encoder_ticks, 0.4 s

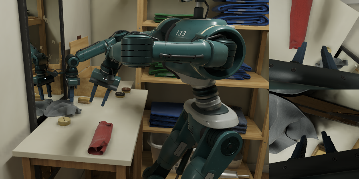R joints 79 55 -100 68 88 -66 7, 535 -429 36, 7 -4 -100, 14 -99 5, 39. L joints 96 19 -102 111 -108 73 -8, 429 -9 161, 32 -12 -94, 91 -23 34, 38. Torso joints 413. Base. Camera 527 1046 542, -22 -93 -30, -97 22 2
2947,2668,906,2825,3045,1295,2131,39,3140,2260,890,3306,822,2880,1952,38,413,0,0,2048

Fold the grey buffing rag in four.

2921,2656,908,2800,3044,1318,2122,39,3140,2260,890,3306,822,2880,1952,38,412,0,0,2048
